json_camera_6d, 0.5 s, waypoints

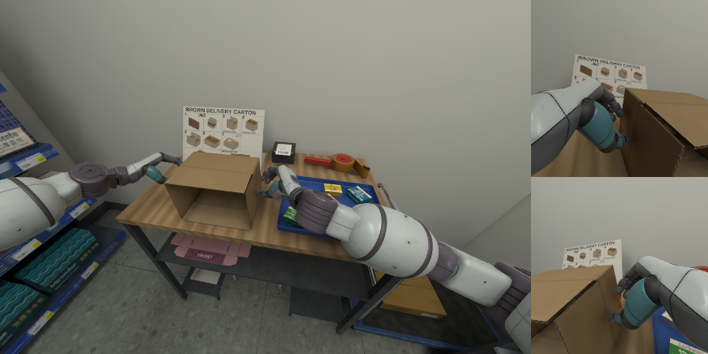R -5 31 635, -63 25 73, 25 -83 50, 37, tips 22 29 153, 30 86 154, 6 86 154. L -323 -6 685, 74 41 53, -8 84 -53, 36, tips 21 -30 153, 30 -86 155, 6 -87 154. Base. Camera 535, 0 -79 -61
{"right": {"position": [-0.005, 0.031, 0.635], "rotation": [-0.734, -0.503, -0.456, 0.253, -0.826, 0.504], "gripper": 0.037, "thumb": [0.022, 0.029, 0.153], "index": [0.030, 0.086, 0.154], "middle": [0.006, 0.086, 0.154]}, "left": {"position": [-0.323, -0.006, 0.685], "rotation": [0.664, -0.350, -0.660, -0.081, 0.844, -0.530], "gripper": 0.036, "thumb": [0.021, -0.030, 0.153], "index": [0.030, -0.086, 0.155], "middle": [0.006, -0.087, 0.154]}, "base": [0.000, 0.000, 0.000]}

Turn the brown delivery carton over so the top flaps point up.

{"right": {"position": [-0.019, 0.015, 0.628], "rotation": [-0.724, -0.532, -0.439, 0.265, -0.802, 0.536], "gripper": 0.036, "thumb": [0.022, 0.029, 0.153], "index": [0.030, 0.086, 0.154], "middle": [0.006, 0.086, 0.154]}, "left": {"position": [-0.307, -0.019, 0.672], "rotation": [0.661, -0.377, -0.649, -0.080, 0.824, -0.560], "gripper": 0.036, "thumb": [0.022, -0.030, 0.153], "index": [0.030, -0.086, 0.155], "middle": [0.006, -0.087, 0.154]}, "base": [0.000, 0.000, 0.000]}
